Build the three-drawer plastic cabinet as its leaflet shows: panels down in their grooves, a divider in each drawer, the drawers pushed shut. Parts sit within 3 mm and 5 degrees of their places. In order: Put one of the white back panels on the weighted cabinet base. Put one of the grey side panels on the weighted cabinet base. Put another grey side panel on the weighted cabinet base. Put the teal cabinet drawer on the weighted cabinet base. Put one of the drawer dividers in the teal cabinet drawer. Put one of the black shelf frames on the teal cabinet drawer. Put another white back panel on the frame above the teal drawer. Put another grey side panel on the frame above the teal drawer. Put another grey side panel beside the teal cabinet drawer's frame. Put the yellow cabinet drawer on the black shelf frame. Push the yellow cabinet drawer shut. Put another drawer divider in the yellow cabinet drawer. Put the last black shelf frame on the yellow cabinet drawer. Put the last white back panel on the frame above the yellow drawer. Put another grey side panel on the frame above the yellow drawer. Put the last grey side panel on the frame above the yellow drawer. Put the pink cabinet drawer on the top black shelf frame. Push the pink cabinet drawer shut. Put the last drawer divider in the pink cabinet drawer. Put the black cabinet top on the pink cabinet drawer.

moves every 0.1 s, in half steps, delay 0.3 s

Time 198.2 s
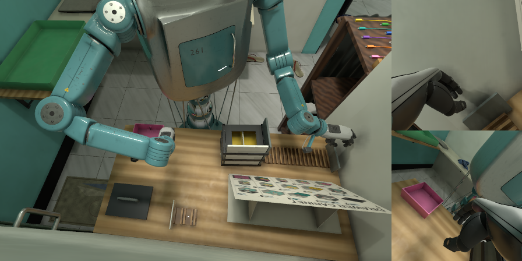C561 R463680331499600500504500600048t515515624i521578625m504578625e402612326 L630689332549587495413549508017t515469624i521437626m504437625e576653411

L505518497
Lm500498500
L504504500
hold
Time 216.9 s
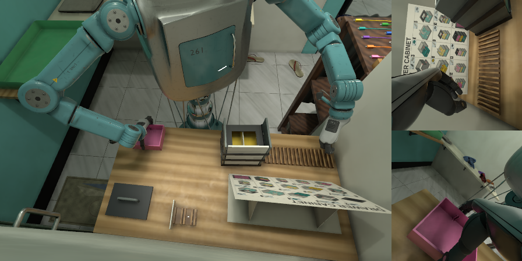C561 R429709360500600500510500599096t515480619i521613619m504614621e382611344 L617682331550586489558476578017t515469625i521438626m504438625e611630424

Rt500505503i500499500m500494502
R499500498t501500500m500493501
hold
Rt500501500i500498501m500499500
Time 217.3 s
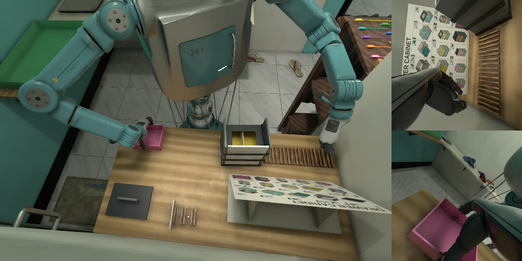C561 R429709361500600501510499599096t515481620i522611622m504610624e382611344 L617682331550586489558476578017t515469625i521438626m504438625e611630424

Rt499512504i499494502m500499500
Rt499520506i499490503m500497501
Rt500524506i499487504m500494501
Rm500493501
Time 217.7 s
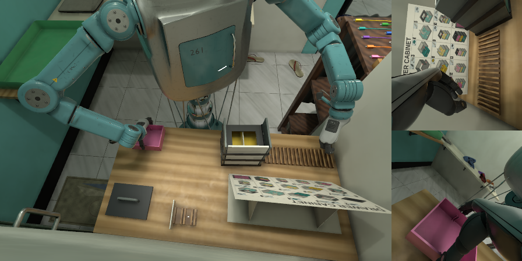C561 R429709360500600500510500599096t516481619i522610622m504606624e382611344 L617682331550586489558476578017t515469625i521438626m504438625e611630424

Rt500521505m500492501
hold
R501492502
R501476502
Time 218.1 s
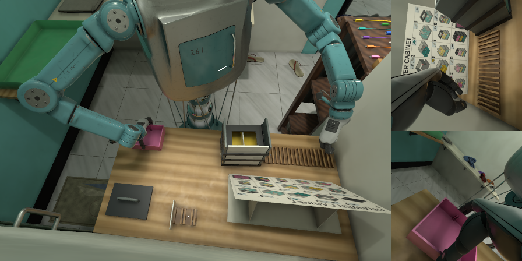C561 R429709360500600500510500599096t515484621i521609623m504607624e382611344 L617682331550586489558476578017t515469625i521438626m504438625e611630424

R505456496
R511438486501500502500
R525430473499500503500
R543428455497500504500
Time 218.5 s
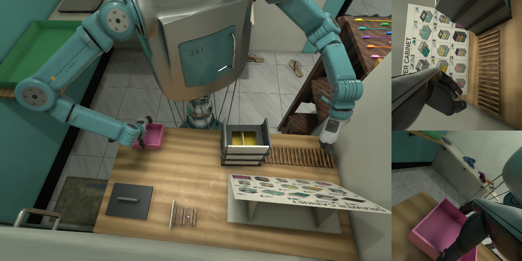C561 R429706360500600500510500600096t515484621i521609623m504607624e381609344 L617682331550586489558476578017t515469625i521438626m504438625e611630424

R560430444499502503500
R571434444499502503500e532504460
R575436448e541510456
R578436455
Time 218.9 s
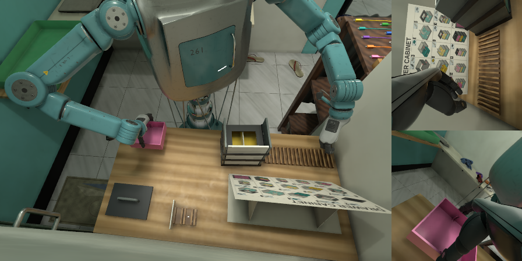C561 R436691353499600499510501599096t515484621i521609623m504607624e380604343 L617682331550586489558476578017t515469625i521438626m504438625e611630424

R581436465501498497500
R585436474
R587438482501498497500
R588442489501498497500
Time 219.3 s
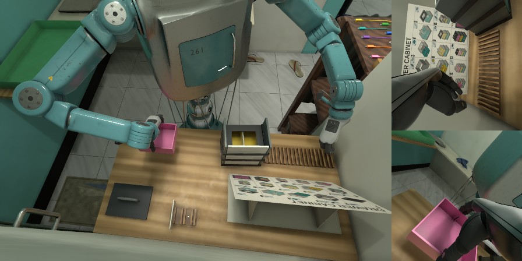C561 R452677343498600499511502599096t515484621i521609623m504607624e388606335 L617682331550586489558476578017t515469625i521438626m504438625e611630424

R589446495503498496500
R596448500502498495500e584504457
R600452505500496496500e594500459
R605456510e601500465
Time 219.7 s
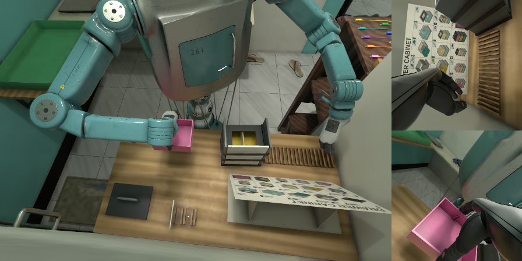C561 R470664339500600499509501600096t515484621i521609623m504607624e401609325 L617682331550586489558476578017t515469625i521438626m504438625e611630424

R606462513501498497500e604500472
R607468515
R608474517500498500500
R609480519
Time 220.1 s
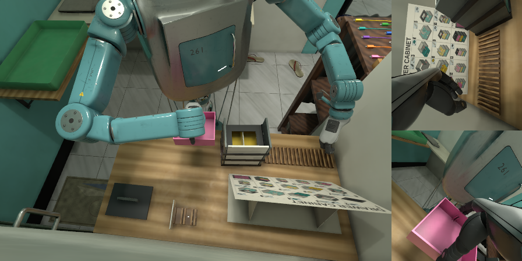C561 R492654340502600500507500600096t515484621i521609623m504607624e421610317 L617682331550586489558476578017t515469625i521438626m504438625e611630424

R610488520499498498500t500519504i500487503
R610494520499498498500
R601502520498498501500e599490521
R584514517e583492524
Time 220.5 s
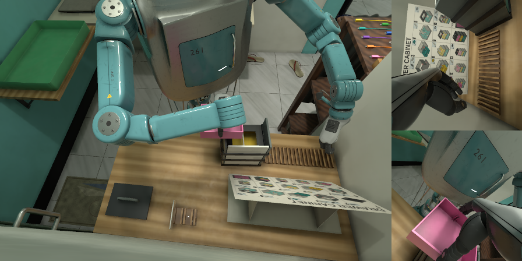C561 R515649344501600501505499600096t515484621i521609623m504607624e445610314 L617682331550586489558476578017t515469625i521438626m504438625e611630424

R559524512e557500521
R532528507i500487504m500490502
R514524502499500498500
R504512500
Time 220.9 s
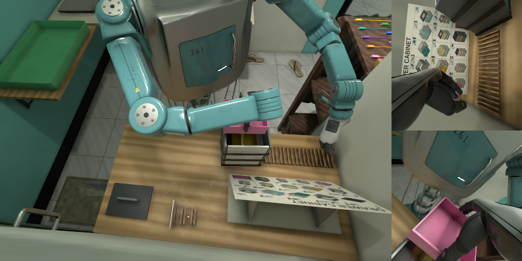C561 R535651348500600500504500600096t515485622i521609622m504608624e466608318 L617682331550586489558476578017t515469625i521438626m504438625e611630424

R500504500
hold
hold
hold
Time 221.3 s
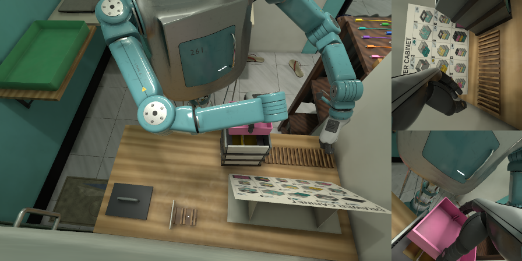C561 R538655348501600500504500600096t515485622i522609622m504608625e471610320 L617682331550586489558476578017t515469625i521438626m504438625e611630424

R496504500497500495500
R494510501497500490500t499517504
R494524501498500492500
R497536499500500496500
R498544501
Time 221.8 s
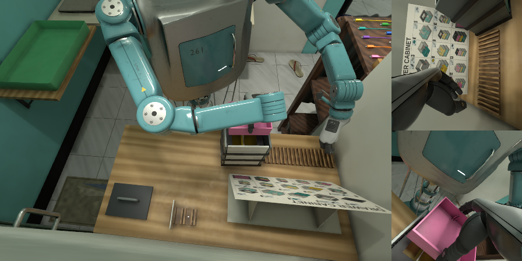C561 R538655348502600499504501600096t515485622i522609622m504608625e469610320 L617682331550586489558476578017t515469625i521438626m504438625e611630424

R500546500
R500540500
R500530500
R501518502
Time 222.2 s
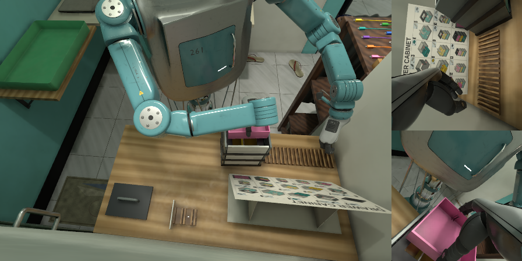C561 R537662348506600499504501600096t514483621i522608623m504607625e467614321 L617682331550586489558476578017t515469625i521438626m504438625e611630424

hold
R500500500
hold
hold
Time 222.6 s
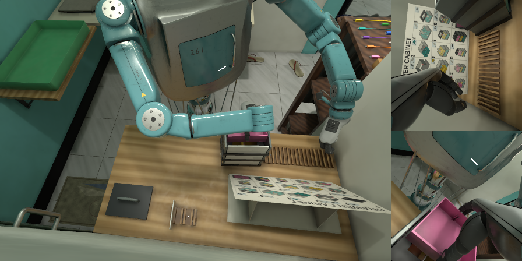C561 R537669348506600499504501600096t514483621i522608623m504607625e467617322 L617682331550586489558476578017t515469625i521438626m504438625e611630424

R500502500
R499506503
R499510503
R498510501t501519504m500492501
R498510501
R496508500500502500500
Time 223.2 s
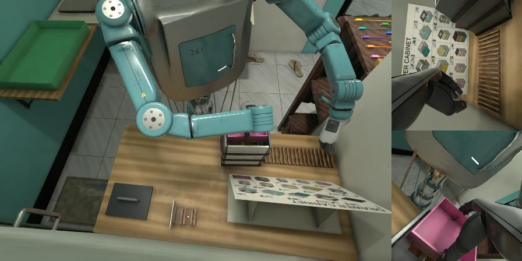C561 R537670349506600498504501600096t514483621i522608623m504607625e467618322 L617682331550586489558476578017t515469625i521438626m504438625e611630424

R496504500501502502500
R500502500500500504500
R503504501499500507500i500486504m499490501
R504506500499500507500
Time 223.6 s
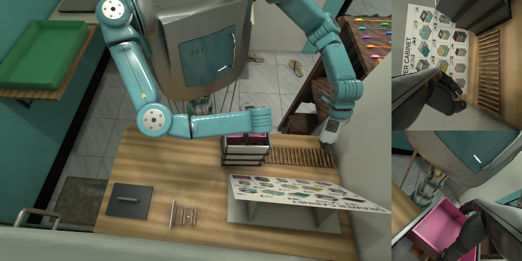C561 R536672349506600498504501600096t515485622i522609622m504608625e466619323 L617682331550586489558476578017t515469625i521438626m504438625e611630424

R504506500500500504500
R504506500t499516503i500485504
hold
hold
